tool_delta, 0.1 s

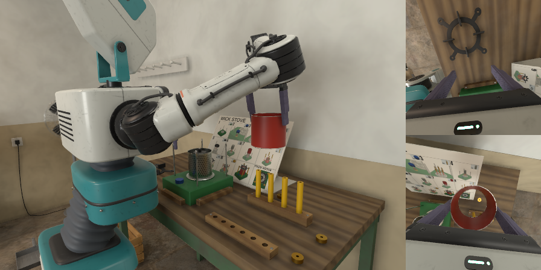R 231 111 844, 17 98 13, 64 -1 -77, 123. L -189 263 1079, 0 100 -1, 80 0 60, 108. Base. Camera 398, -1 18 98, 100 3 0

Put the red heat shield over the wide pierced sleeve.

R473456488500499500490 L532487537499501495500 B500500500
